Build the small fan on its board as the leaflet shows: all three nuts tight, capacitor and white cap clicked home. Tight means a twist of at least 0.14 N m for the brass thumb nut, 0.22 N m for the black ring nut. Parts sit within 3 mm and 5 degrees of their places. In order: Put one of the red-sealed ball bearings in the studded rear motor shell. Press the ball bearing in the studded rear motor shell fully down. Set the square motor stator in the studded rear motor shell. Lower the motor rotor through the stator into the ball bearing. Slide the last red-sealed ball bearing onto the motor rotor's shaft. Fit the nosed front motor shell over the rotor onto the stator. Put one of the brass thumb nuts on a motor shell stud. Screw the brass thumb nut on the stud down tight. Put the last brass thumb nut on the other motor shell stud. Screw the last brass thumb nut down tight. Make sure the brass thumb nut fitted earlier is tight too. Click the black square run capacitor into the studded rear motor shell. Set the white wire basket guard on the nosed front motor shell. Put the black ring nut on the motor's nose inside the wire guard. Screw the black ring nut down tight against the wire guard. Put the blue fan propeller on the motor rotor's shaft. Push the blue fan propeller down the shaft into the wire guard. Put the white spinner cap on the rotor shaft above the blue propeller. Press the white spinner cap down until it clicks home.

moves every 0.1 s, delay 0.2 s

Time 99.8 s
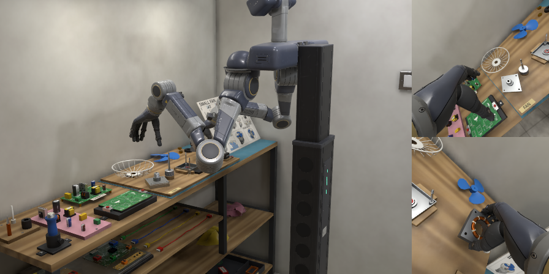C514 R493641781500600500409500543075t515503625i521593626m504594625r488594621l472590609e589610795 L445606675500600500571500430096t515512623i521394624m504394625r487393622l472396602e502604612

R488480477500502500500
R485476472500503500500 L501500499
R484475466500503501500e457491500
R484476463500503501500e455489497
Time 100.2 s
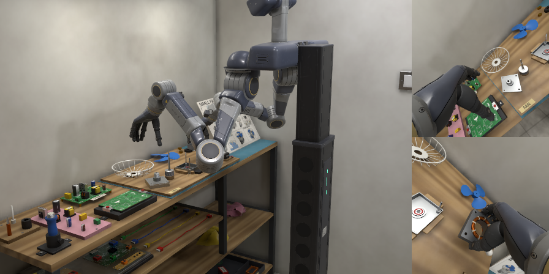C514 R489635774501600500410501544075t515503625i521593626m504594625r488594621l472590609e582609795 L445606675500600500571500430096t515512623i521394624m504394625r487393622l472396602e502604612

R485482459500503500500e454491491
R487488457500503500500e457492486
R490493458500502500500e463494483
R493497462500502500500e470496482
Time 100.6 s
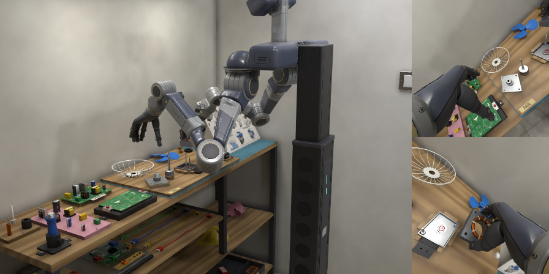C514 R481627756500600500413501549075t515503625i521593626m504594625r488594621l472590609e562606793 L445606675500600500571500430096t515512623i521394624m504394625r487393622l472396602e503604612

R495503470500502501500e480498485
R497508480500502501500e490501489
R499511489e497503492
R501511493e500503495
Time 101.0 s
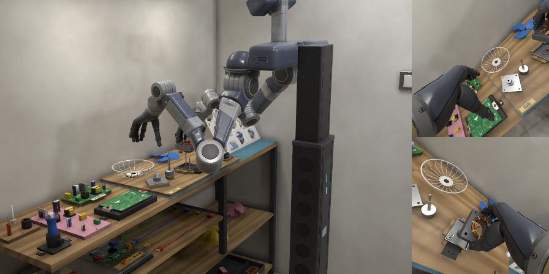C514 R477628741500600500414500552075t515503625i521593626m504594625r488594621l472590609e549604785 L445606675500600500571500430096t515512623i521394624m504394625r487393622l472396602e503604612

R501505497e500502498
Re499500500
hold
hold
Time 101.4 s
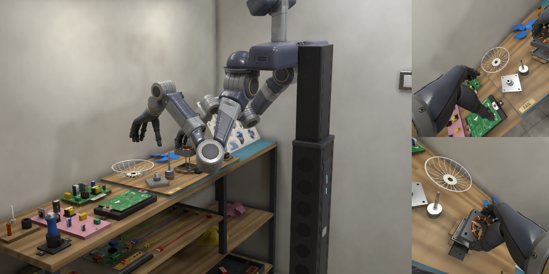C514 R477633738500600500415500552075t515503625i521593626m504594625r488594621l472590609e549605782 L445606675500600500571500430096t515512623i521394624m504394625r487393622l472396602e503604612

hold
hold
hold
R502498500500501500500
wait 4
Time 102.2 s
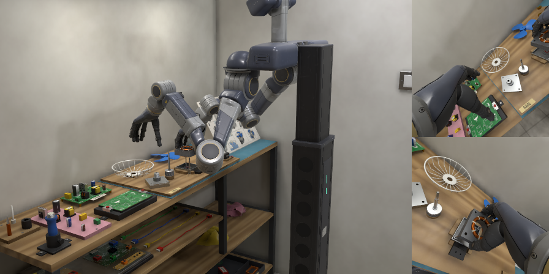C514 R477633738500600500415500553075t515503625i521593626m504594625r488594621l472590609e548605782 L445606675500600500571500430096t515512623i521394624m504394625r487393622l472396602e503604612

hold
hold
L502499501
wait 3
R501499501
R501501501
R502503500
R502502500
R502500500r500490501
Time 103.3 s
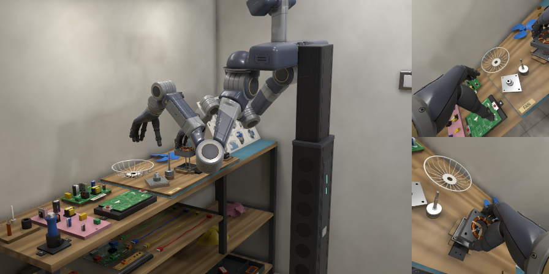C514 R477634739500600500415500553075t515503625i521593626m504594625r488594621l472590609e549606782 L445606675500600500571500430096t515512623i521394624m504394625r487393622l472396602e502604612

hold
hold
hold
R501504501
